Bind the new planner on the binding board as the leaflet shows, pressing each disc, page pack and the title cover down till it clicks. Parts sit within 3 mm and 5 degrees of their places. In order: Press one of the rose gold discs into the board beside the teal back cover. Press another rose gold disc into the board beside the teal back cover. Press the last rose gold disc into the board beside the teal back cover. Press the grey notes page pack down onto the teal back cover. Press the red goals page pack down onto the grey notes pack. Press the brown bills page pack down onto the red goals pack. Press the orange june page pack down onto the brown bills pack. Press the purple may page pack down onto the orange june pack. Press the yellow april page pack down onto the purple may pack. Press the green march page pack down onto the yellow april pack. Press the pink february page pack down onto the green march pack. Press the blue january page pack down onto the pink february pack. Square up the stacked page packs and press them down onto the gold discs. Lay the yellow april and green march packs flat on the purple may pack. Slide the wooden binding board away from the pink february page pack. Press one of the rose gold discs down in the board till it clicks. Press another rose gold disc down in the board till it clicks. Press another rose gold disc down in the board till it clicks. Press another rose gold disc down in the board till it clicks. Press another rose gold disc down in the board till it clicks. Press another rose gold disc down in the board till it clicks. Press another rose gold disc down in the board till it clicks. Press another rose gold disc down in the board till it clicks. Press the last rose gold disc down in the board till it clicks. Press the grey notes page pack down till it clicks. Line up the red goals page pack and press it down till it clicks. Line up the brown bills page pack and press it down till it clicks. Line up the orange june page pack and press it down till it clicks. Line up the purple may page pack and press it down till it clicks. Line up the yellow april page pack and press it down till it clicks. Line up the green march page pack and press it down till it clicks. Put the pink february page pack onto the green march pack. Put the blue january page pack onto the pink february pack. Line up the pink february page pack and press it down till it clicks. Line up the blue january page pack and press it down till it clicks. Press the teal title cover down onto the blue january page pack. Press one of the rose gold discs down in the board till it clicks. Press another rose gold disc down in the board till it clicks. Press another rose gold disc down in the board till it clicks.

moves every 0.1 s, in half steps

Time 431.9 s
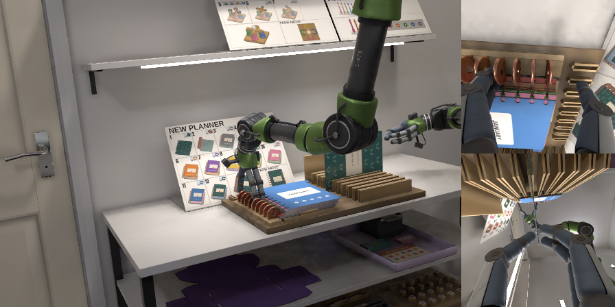C512 R633585679414521453548499412007t500487645i512512646m488511646e685553606 L507612635500600500462500593126t500573646i512430647m488430647e570553553

L504502500
L500506500m500499500
L501512498m500499500
L501516498m500499500
L501518498i500501500
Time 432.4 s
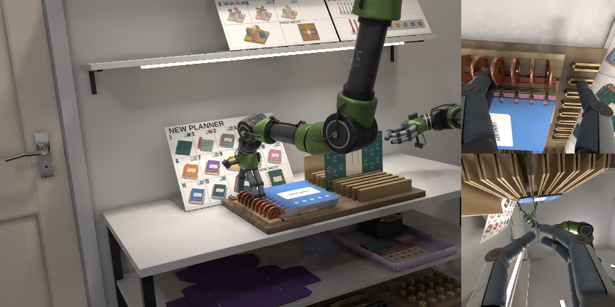C512 R633585679414521453548499412007t500487645i512512646m488511646e685553606 L507613635500600500462500593126t500573646i512429646m488428646e570553553

L501518498i500501501
L502516496i500501501
hold
Li500504502m500503502
Li500505502
Li500506502m500504502
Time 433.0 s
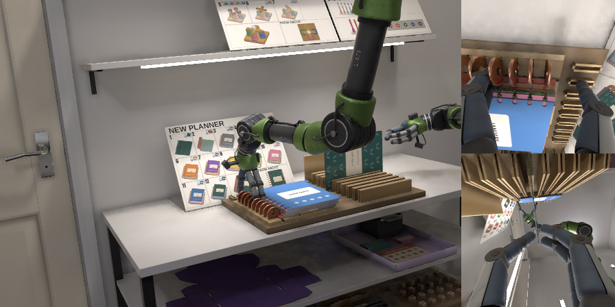C512 R633585679414521453548499412007t500487645i512512646m488511646e685553606 L507613635501600498462502593126t500573646i512426646m488426646e569552554

L501514494
L499514493i500506502m500505502
L495514491i500506502
Li500506502m500505502
L495514491i500506502m500506502
Li500506502
hold
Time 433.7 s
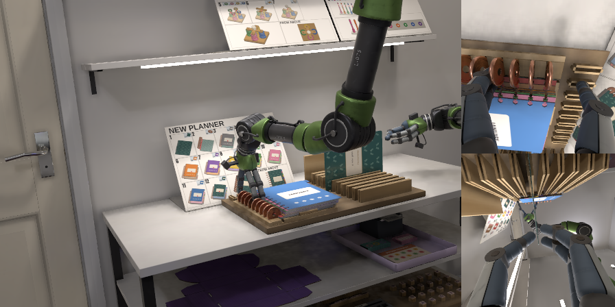C512 R633585680414521453548499412007t500487645i512512646m488511646e685553606 L507614635502600498461503592126t500573646i512428646m488427646e569552555

Li500506503m500507503
hold
L496512494
L494512493507504503500
L493510490509504504500i500507502m500507502
L492510490m500508502
L491512491508504506500i500507502
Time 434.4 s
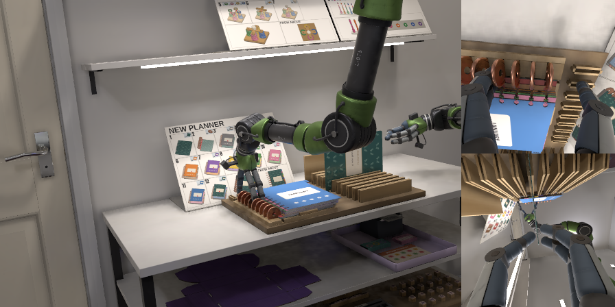C512 R633585680414521453548499412007t500487645i512512646m488511646e685553606 L506613634502600499461501592126t500573646i512430647m488428646e569553554

hold
Lm500508503
hold
Lm500509504
L496512494i500505502m500510504
hold
L500506496
L502500496503504503500i500504502m500511504
L501494498i500504501
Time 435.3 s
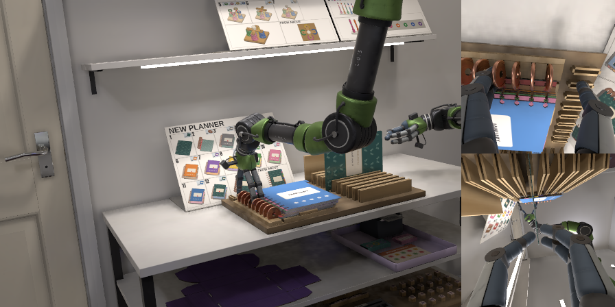C512 R633585680414521453548499412007t500487645i512512646m488511646e685553606 L506613634501600499461501592126t500573646i512430647m488428647e569553554

L499486497502502501500m500510503
L496476498
L496470498i500501500
L495462497m500503501
L493462497m500502500
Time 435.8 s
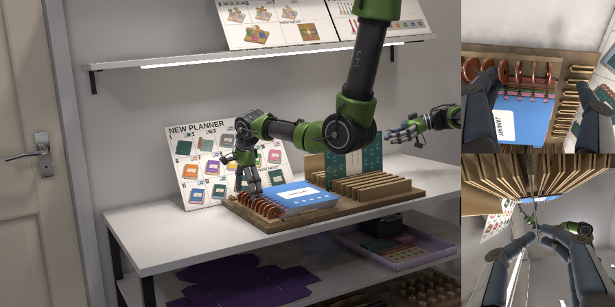C512 R632585679414521453548498412007t500487645i512512646m488511646e685553606 L506609634501600500462500592123t500573646i512431647m488434649e570553553

L493470497i500500499m500501500
Li500498500m500496499
Li500497499m500494498
Lm500494498
hold
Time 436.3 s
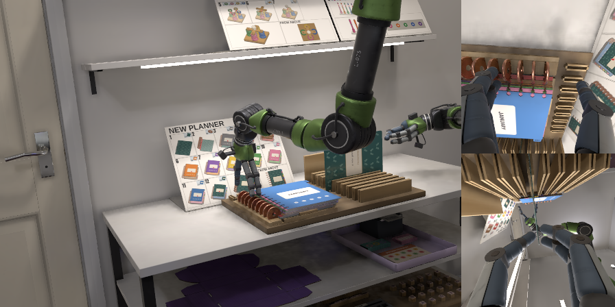C512 R633585680414521453548498412007t500487645i512512646m488511646e685553606 L505605634501600500462500593126t500573646i512429647m488431647e569553553

L505498498
L523496493500502500500
L546492486499504502500
L579490472497510501500
L604490460495516502500
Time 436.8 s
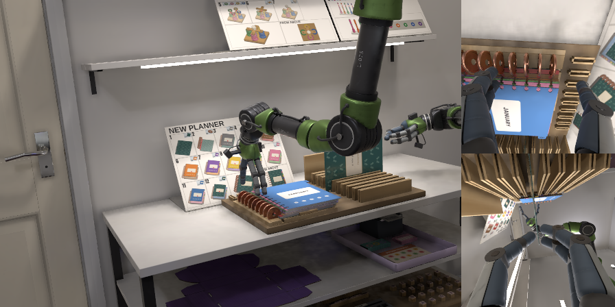C512 R632585680414521453548498412007t500487645i512512646m488511646e685553606 L511604632500600500464500593126t500573646i512429646m488429647e573554550

L619492451493520501500
L625494448493524501500
L625496448493526501500
L624496447493526501500
L622496446493526501500
